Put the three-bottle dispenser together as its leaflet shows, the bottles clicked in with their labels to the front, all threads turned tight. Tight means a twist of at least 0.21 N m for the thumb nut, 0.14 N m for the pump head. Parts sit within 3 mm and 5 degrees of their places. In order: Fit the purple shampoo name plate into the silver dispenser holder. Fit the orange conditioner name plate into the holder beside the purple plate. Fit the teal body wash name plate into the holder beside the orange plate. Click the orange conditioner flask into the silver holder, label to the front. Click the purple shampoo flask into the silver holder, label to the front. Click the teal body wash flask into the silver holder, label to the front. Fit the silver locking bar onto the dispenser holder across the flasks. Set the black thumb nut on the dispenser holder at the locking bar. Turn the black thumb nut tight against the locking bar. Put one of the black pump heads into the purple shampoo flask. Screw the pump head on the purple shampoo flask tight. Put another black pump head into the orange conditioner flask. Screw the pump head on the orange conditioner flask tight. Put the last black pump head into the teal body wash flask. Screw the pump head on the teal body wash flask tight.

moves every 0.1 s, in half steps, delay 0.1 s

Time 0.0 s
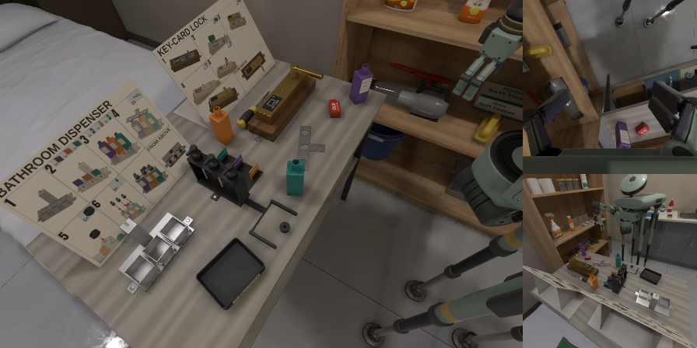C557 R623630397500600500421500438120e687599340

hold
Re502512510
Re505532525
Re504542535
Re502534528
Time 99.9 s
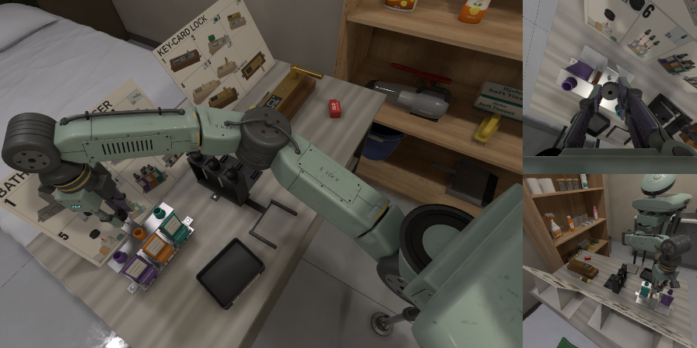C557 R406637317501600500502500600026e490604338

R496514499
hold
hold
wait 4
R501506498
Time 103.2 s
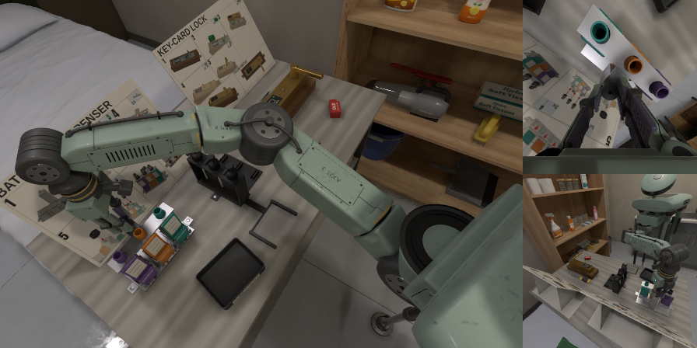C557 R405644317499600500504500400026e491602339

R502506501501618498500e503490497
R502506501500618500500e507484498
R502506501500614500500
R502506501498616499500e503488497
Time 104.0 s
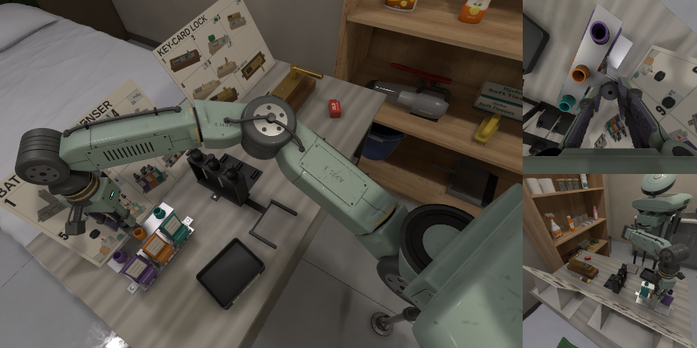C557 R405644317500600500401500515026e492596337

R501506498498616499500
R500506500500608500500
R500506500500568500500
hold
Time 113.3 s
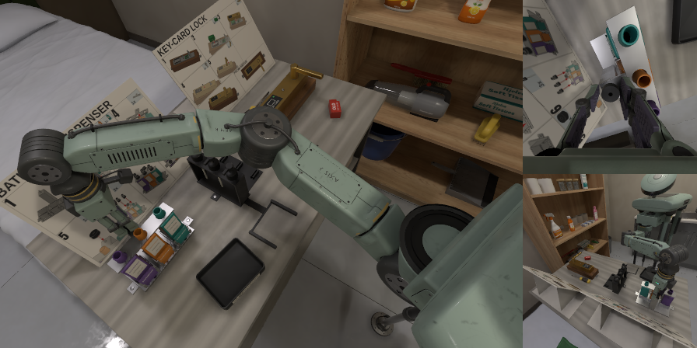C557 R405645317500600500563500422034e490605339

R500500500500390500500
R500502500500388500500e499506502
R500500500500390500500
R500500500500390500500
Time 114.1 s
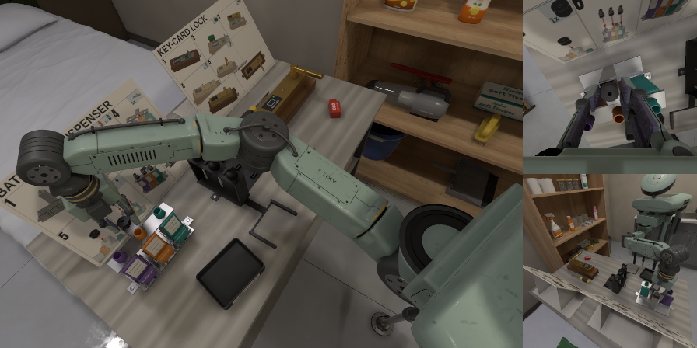C557 R405645317500600500572500569034e489608339

hold
hold
hold
R502502501500500500494
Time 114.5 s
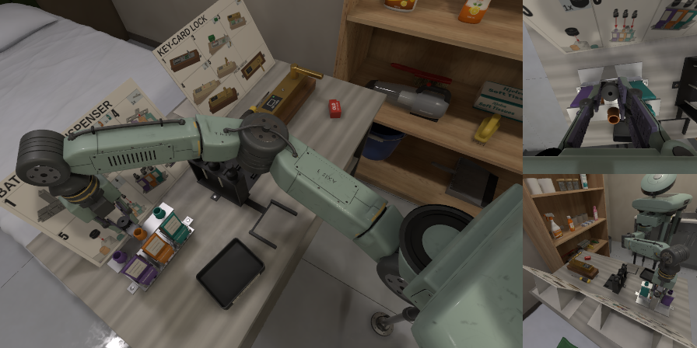C557 R405645317500600500564500577026e489609339

hold
R502502501500508500500
R502502501500548500500e502492501
R502502501500590500500
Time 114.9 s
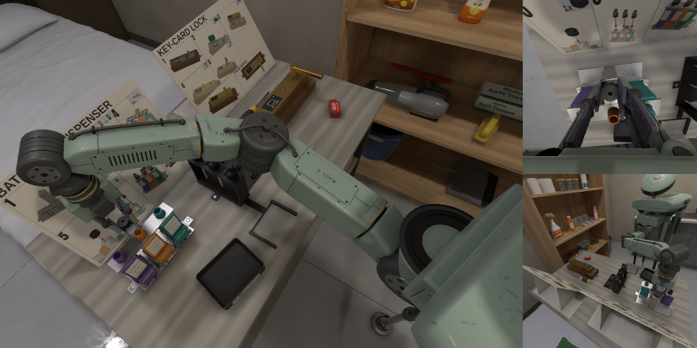C557 R405645317500600500566500575025e489609340

R502502501500608500500e500492500
R502502501500614500500
R502502501500614500500e498492499
R502502501500612500500
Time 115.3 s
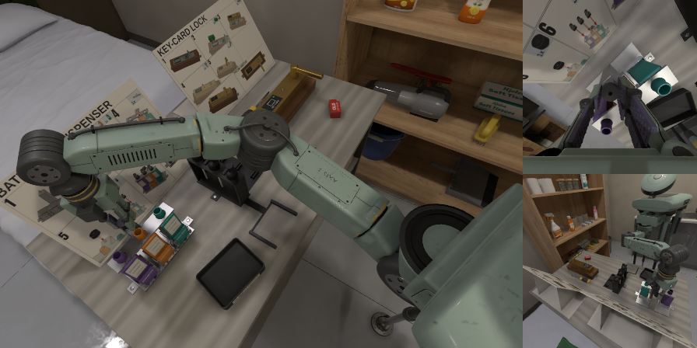C557 R405645317500600500599500511025e489607340

R502502501500612500500e504492501
R502502501500612500500
R502502501500614500500e503490500
R500502500500610500500
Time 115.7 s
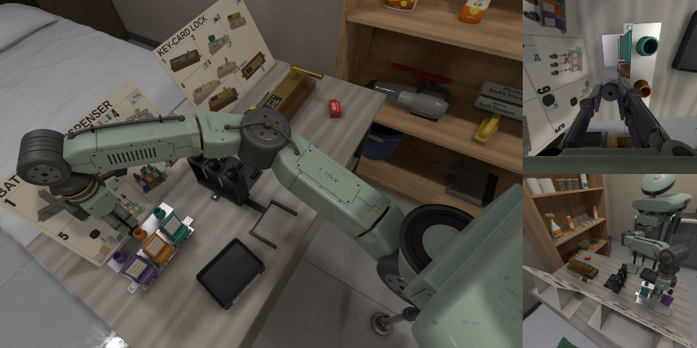C557 R405645317500600500574500432025e490606339

R500502500500612500500e501490498
R500502500500614500500
R502502501500610500500e503490500
R500502500500610500500
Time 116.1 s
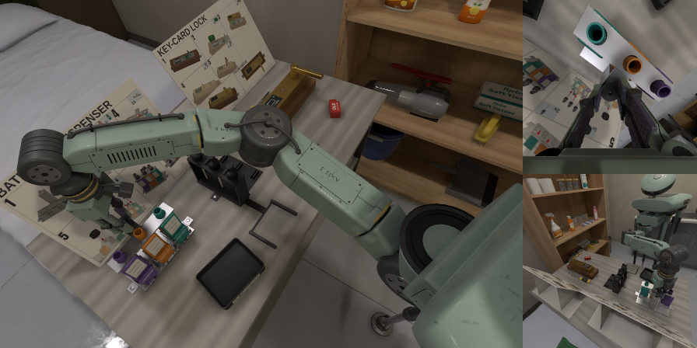C557 R405645317500600500498500400025e490604339

R500502500500612500500e503488497
R500502500500612500500
R500502500500610500500e503486497
R500502500500610500500
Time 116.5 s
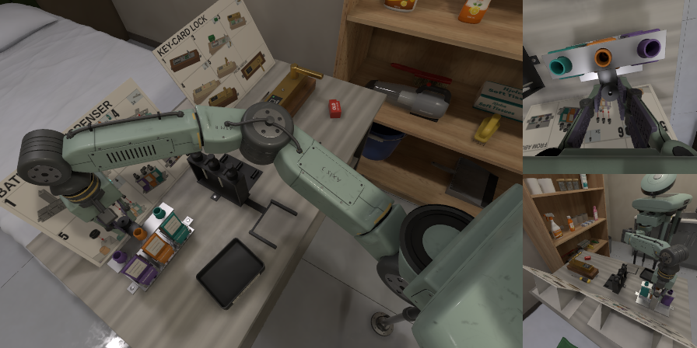C557 R405645317500600500424500435025e491601339

R500502500500612500500
R500502500501610498500e505484494
R500502500501612498500
R500502500501612498500
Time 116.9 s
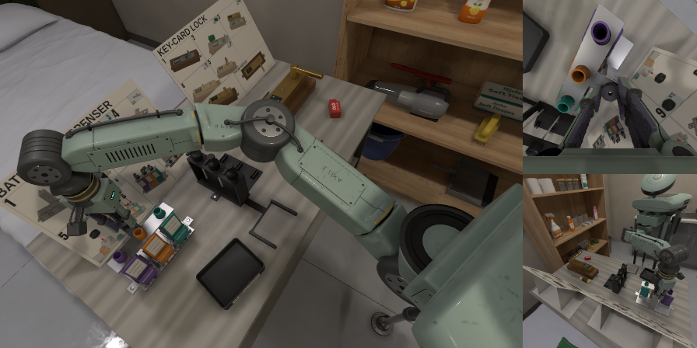C557 R405645317500600500401500513025e492598338

R502502501501612498500e502486494
R502502501500602500500
R502502501500564500500
R502502501501522498500
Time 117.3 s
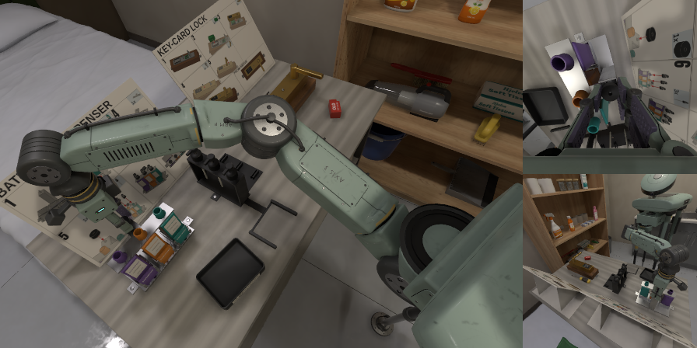C557 R405645317500600500442500582025e493595337

R502502501501504498500
hold
R502502501501500498510
R502502501501498498509
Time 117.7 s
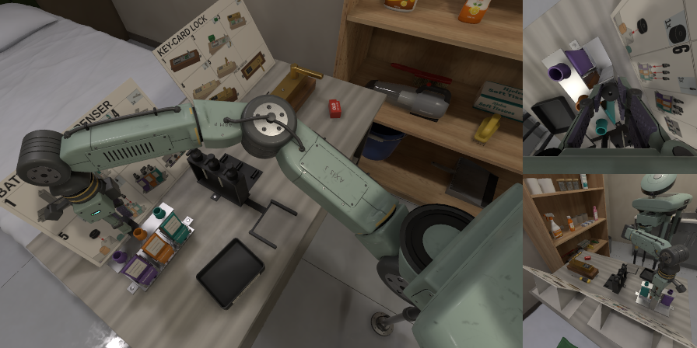C557 R405645317500600500451500587025e493595337

hold
R500500500500500500500
R498498499500492500500
R500500500500452500500e500502500
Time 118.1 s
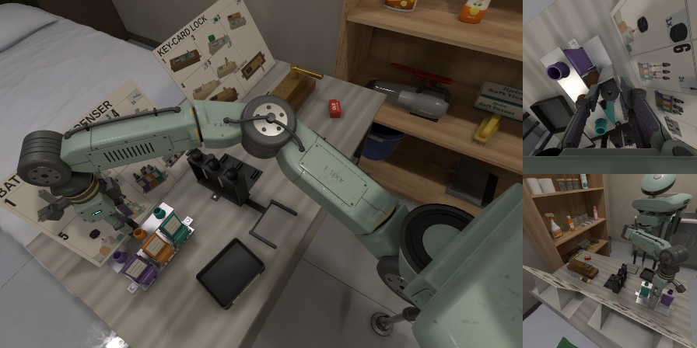C557 R405645317500600500451500587034e493595337

R500500500500412500500
R500500500500394500500e498512506
R500500500498390499500
R500500500498388499500e497512503
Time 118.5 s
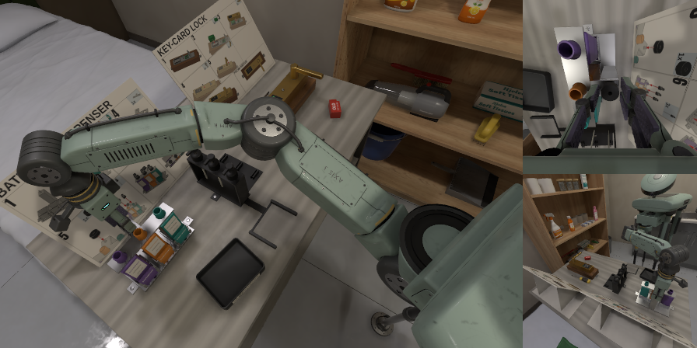C557 R405645317500600500412500548034e492597338

R500500500500388500500
R500500500500390500500
R500502500500392500500e497512503
R499500502500390500500
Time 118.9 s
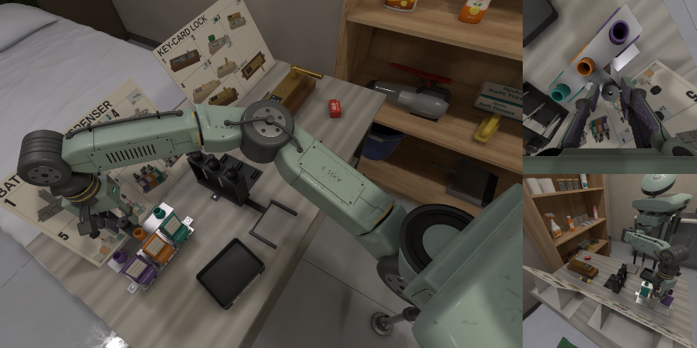C557 R405645317500600500406500465034e491601339

R500498500500388500500e496510502
R500500500500392500500
R500500500500390500500e500506503
R500502500500388500500
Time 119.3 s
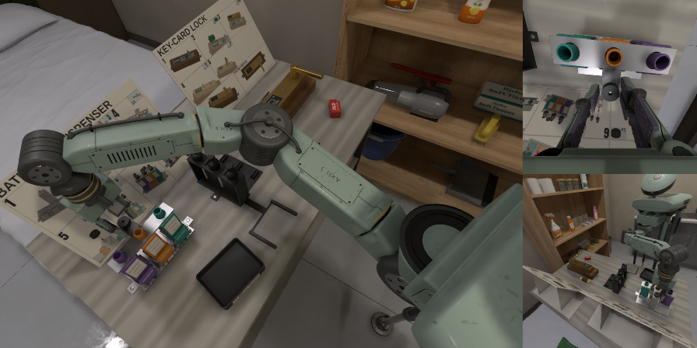C557 R405645317500600500463500407034e491603339

R500500500500388500500
R500502500500388500500e494508500
R500500500500390500500
R498500499500388500500e494506498
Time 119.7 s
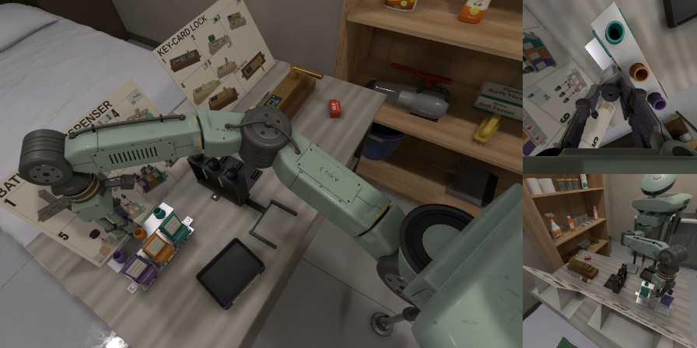C557 R405645317500600500545500411034e490605340

R498500499500390500500
R500500500500390500500e496504499
R500500500500390500500
R500500500500388500500
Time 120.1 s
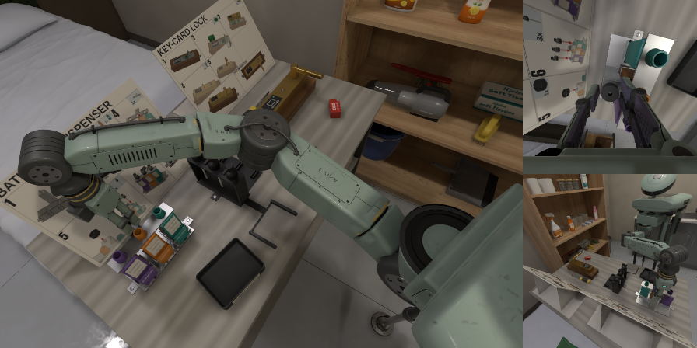C557 R405645317500600500597500474034e490607340

R500500500500388500500e500502500
R500500500500388500500
R500500500500398500486
R500502500500436500500
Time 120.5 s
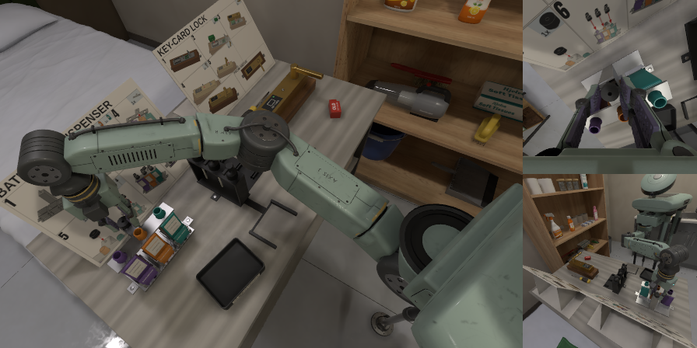C557 R405645317500600500583500556034e489608340

hold
hold
hold
hold
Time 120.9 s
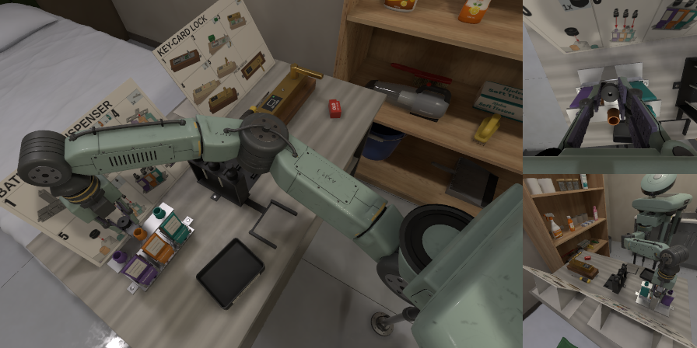C557 R405645317500600500564500577026e489609340

R502498501500508500494
R502498501500546500500e504492501
R502498501500588500500
R502498501500610500500e503488500
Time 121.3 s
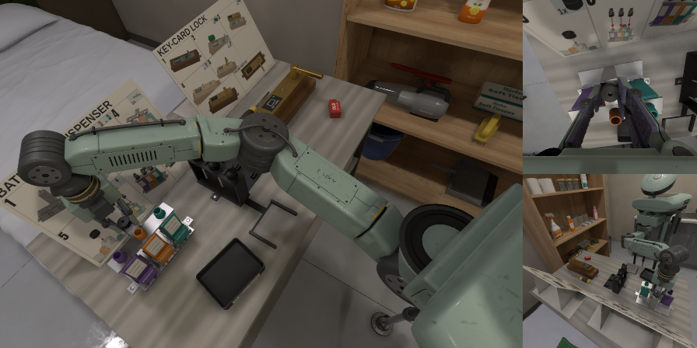C557 R405645317500600500574500567025e489608340

R502498501500614500500
R502498501500614500500
R502498501500612500500e503492500
R500500500500608500500
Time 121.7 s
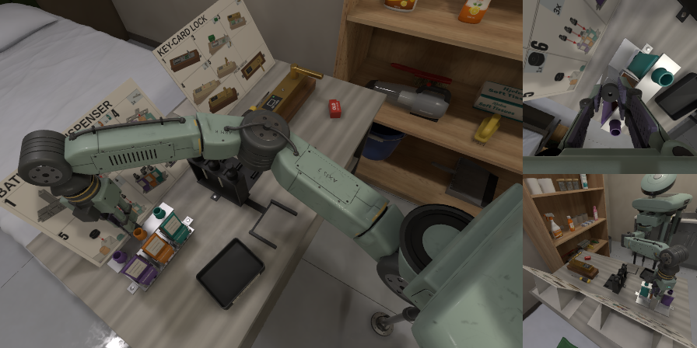C557 R405645317500600500599500489025e489607340

R500500500500610500500e501490498
R500500500500612500500
R500500500500612500500e501490498
R500500500500610500500
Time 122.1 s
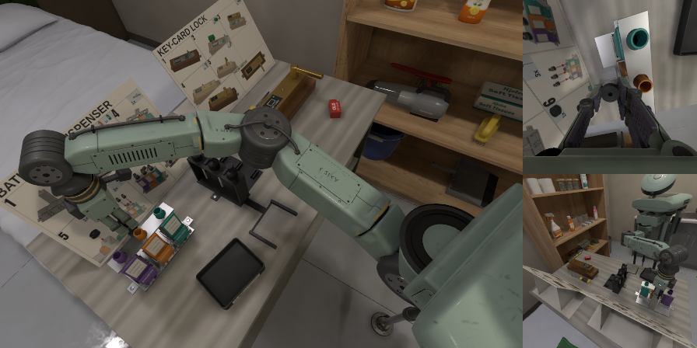C557 R405645317500600500559500419025e490605340

R499500502500612500500e503488497
R499500502500612500500
R499500502500612500500
R499500502500610500500e503486497
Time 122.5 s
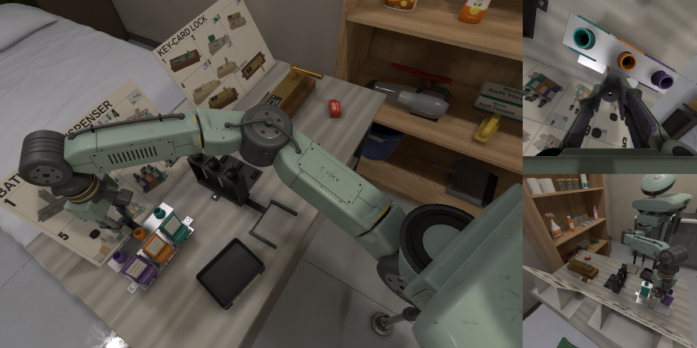C557 R405645317500600500478500402025e491603339

R499500502500610500500
R499500502500610500500
R500500503501612498500e504486495
R500500503501610498500
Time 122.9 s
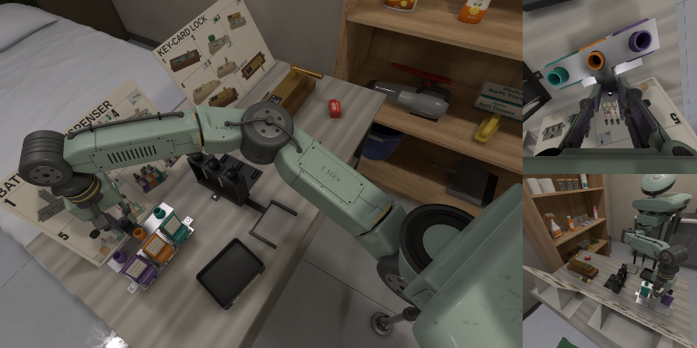C557 R405645317500600500412500452025e491601339

R500500503501610498500e501486493
R500500503501610498500
R500500503501610498500e504484493
R500500503501612498500
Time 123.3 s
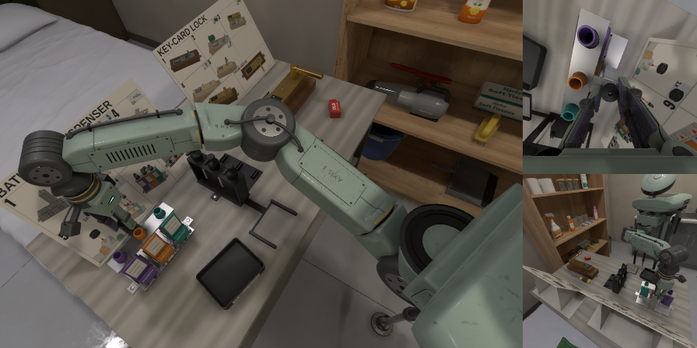C557 R405645317500600499405500532025e492598338

R500500503501602498500
R500500503501566498500e502490494
R502500501501524498500
R502500501501504498500
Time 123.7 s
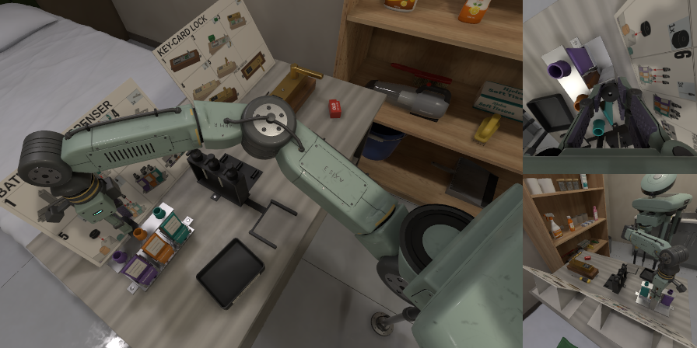C557 R405646317500600500448500585025e493596337

hold
R503500503501500498510
R503500503501500498509
hold
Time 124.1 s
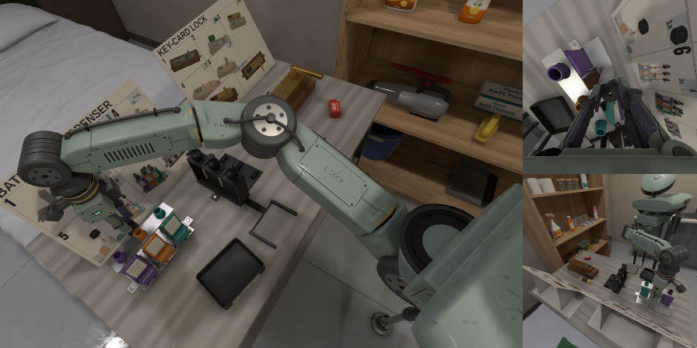C557 R405646317500600500450500587026e493595337

hold
R498500499500490500500
R500500500500452500500
R500500500500410500500e499510504
